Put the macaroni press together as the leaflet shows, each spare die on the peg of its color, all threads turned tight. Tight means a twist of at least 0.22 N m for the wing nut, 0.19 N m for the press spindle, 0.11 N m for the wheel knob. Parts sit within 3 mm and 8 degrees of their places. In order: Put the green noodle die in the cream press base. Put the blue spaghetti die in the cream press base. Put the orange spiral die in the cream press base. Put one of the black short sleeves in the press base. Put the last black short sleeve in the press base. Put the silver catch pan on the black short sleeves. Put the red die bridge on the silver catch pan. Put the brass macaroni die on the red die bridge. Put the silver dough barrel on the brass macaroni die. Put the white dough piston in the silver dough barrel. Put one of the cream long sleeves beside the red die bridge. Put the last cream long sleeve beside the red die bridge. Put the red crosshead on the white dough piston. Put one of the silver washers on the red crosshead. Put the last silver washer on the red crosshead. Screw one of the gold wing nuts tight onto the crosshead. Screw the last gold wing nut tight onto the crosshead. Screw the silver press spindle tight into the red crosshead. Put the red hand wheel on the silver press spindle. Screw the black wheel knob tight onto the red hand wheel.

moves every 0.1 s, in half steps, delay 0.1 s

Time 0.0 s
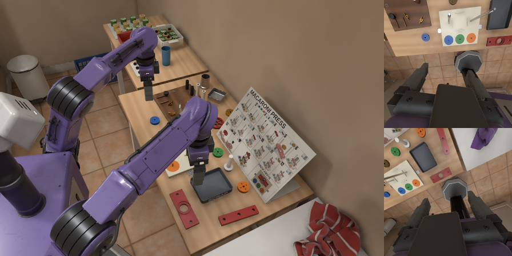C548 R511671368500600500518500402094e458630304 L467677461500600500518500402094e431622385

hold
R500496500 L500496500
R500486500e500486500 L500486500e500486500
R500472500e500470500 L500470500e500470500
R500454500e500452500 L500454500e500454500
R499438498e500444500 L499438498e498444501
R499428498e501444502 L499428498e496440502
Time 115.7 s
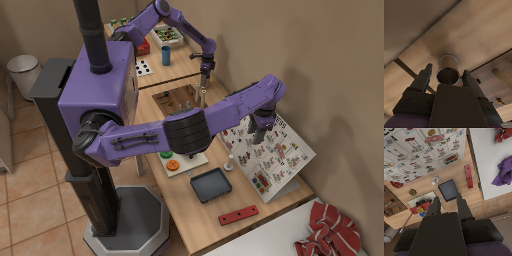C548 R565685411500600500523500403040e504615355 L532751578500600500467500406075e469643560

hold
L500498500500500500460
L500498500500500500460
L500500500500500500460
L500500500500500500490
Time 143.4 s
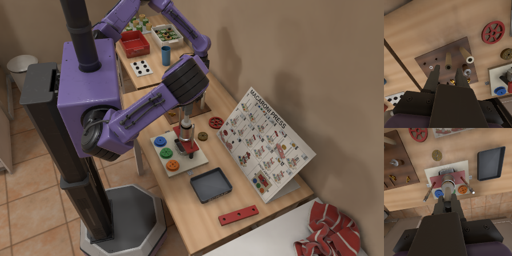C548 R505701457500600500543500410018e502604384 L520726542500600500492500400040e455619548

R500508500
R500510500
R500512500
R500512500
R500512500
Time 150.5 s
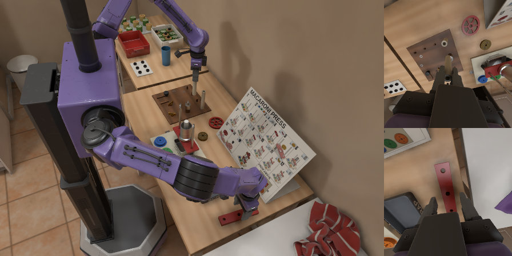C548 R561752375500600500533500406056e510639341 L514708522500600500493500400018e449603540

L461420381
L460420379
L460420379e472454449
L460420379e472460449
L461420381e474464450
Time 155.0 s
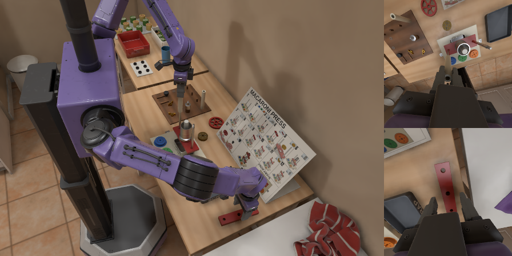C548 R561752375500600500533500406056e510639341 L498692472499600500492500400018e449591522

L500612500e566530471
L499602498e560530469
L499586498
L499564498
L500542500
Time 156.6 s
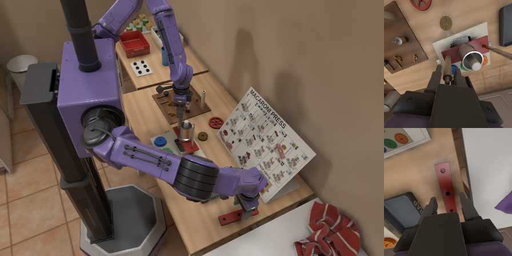C548 R561752375500600500533500406056e510639341 L498718472500600500492500400032e464599514

hold
hold
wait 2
L500470500
L501438502
L504400507
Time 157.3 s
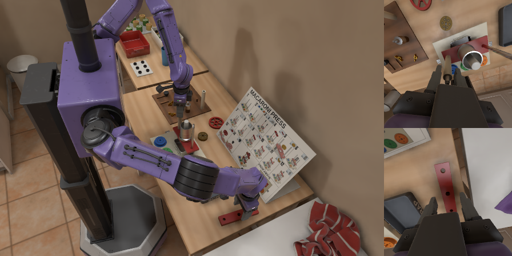C548 R561752375500600500533500406056e510639341 L498717472500600500492500400032e464599514

L507382519e429472554
L522392547
L538418577
L554458605
L562494621
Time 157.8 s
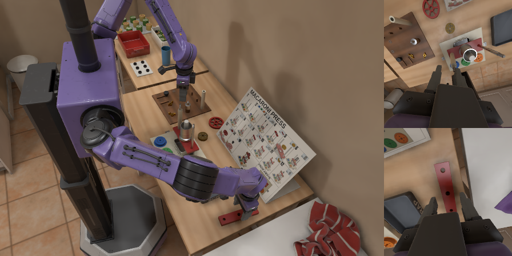C548 R561752374500600500533500406056e510639341 L502697479500600500492500400032e452594524

L564524625e502542562
L562542625500500500508e511550557
L560558622e520556553
L559570618e526560545
L556580613e533562537
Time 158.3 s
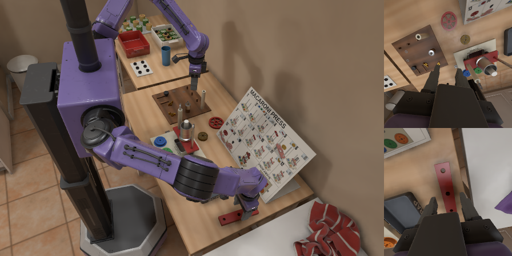C548 R561752375500600500533500406056e510639341 L514702502500600499492499400040e451602536

L553588608e535566534
L552592606e538570530
L549592601e536572526
L542586582e534566518
L531574560e529554512
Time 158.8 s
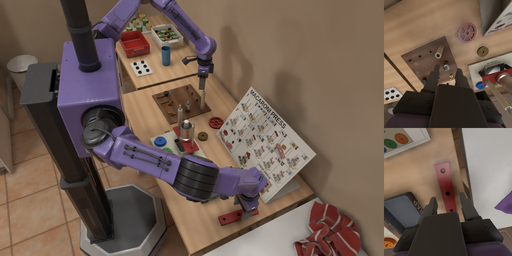C548 R561752375500600500533500406056e510639341 L523717520499600499492499400040e458615543

L518552536e519536506
Le511520503
hold
hold
hold
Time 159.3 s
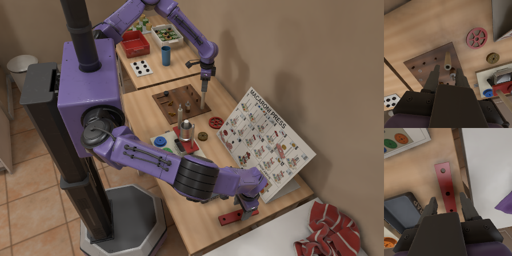C548 R561752375500600500533500406056e510639341 L527726528500600500492499400040e461622545

hold
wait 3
L500518500502498499500
L500536500
L500546500
L500542500
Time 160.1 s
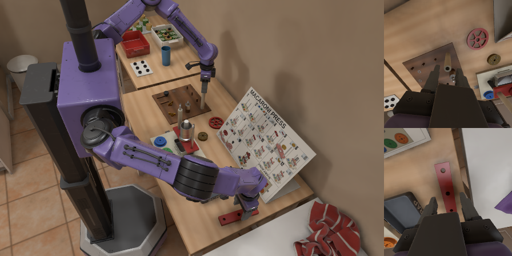C548 R561752375500600500533500406056e510639341 L527728528500600500492500400040e462623544

L500534500
L498528501
L498526501
L500524500
L500518500
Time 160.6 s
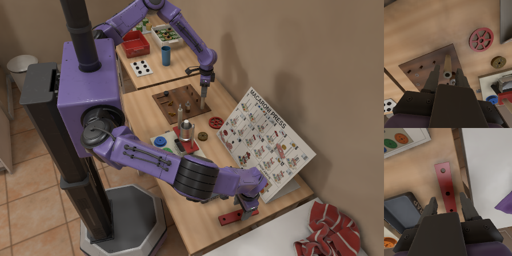C548 R561752375500600500533500406056e510639341 L527736528500600500493500400040e465626544

hold
hold
hold
L500500500500500500460
L500500500
hold
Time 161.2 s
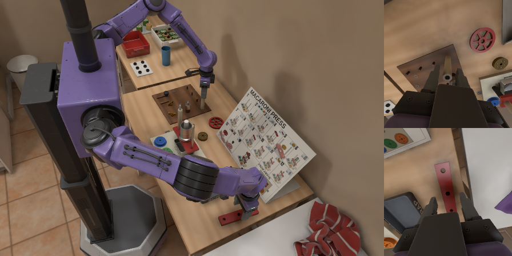C548 R561752375500600500533500406056e510639341 L527738528500600500493500400032e466627543

hold
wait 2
L500470500e486486507
L499436498e475470508
L497398486e464448505
L492380468e461434495
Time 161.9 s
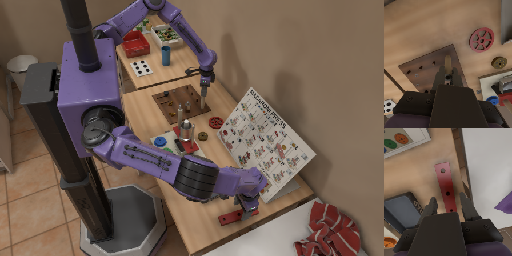C548 R561752375500600500533500406056e510639341 L528735528500600500493500400018e465626544

L489378438e468428481
L485386413e476428470
L482398395e483432462
L479404385e488436455
L478408383e488440450
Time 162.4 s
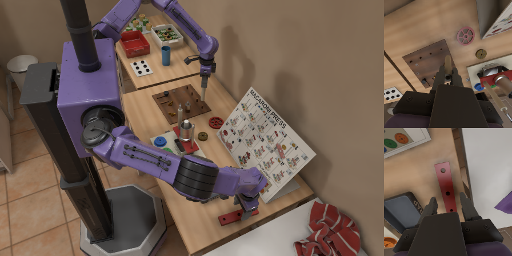C548 R561752375500600500533500406056e510639341 L526715520501600500493500400018e458613541

L477410381e490442446
L478414379e491446444
L479418376e494450440
L477422372e497456437
L478428370e499460433
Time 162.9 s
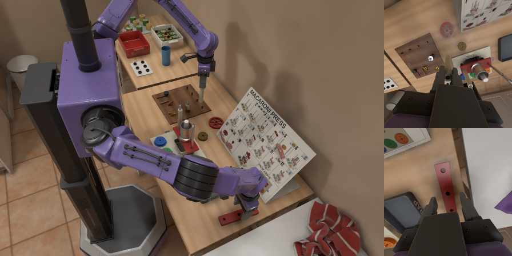C548 R561752375500600500533500406056e510639341 L522696495501600501493501400018e457601530

L476434366e502464429
L475440364
L474446363
L473450361
L475454360e509482417
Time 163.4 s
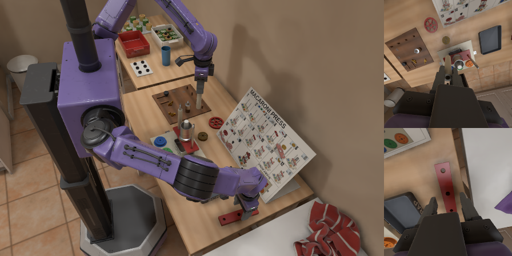C548 R561752375500600500533500406056e510639341 L518684472500600501493501400018e457594516

L476460366
L479478389
L486496420
L491506453
hold
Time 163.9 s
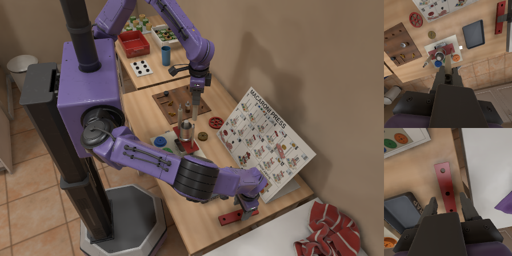C548 R561752374500600500533500406056e510639341 L513676445500600501493501400018e458591501

L499504494
hold
hold
hold
hold
hold
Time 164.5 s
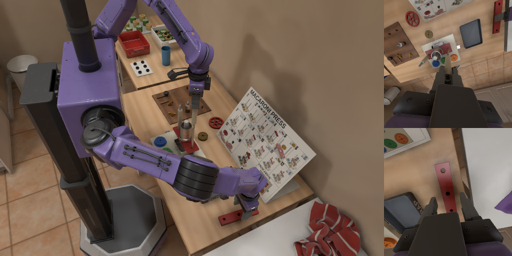C548 R561752375500600500533500406056e510639341 L513677442500600500493500400018e459592499

hold
L498500501500502500500
L498504501
L498506501
L498508501
L498510501
L498512501
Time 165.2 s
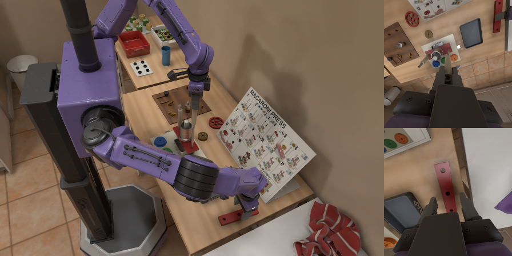C548 R561752375500600500533500406056e510639341 L512678443500600500492500400018e459592499

L498512501
L500512500
L500512500
L500514500
L500514500
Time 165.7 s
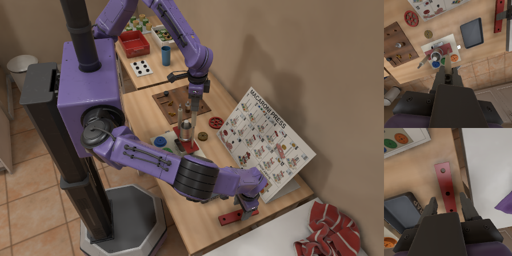C548 R561752375500600500533500406056e510639341 L512680443500600501492501400018e460592499

L500514500
L501514502
L501512502
L499512503
L498512501
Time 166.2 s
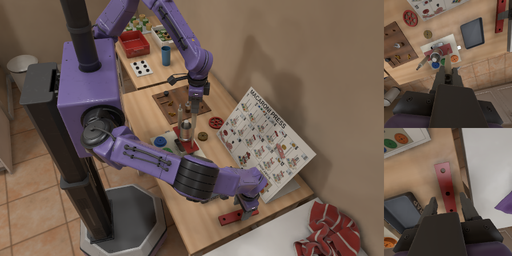C548 R561752375500600500533500406056e510639341 L512683443500600500492500400018e461593499

L498512501
hold
hold
hold
hold
L500528500e513510500
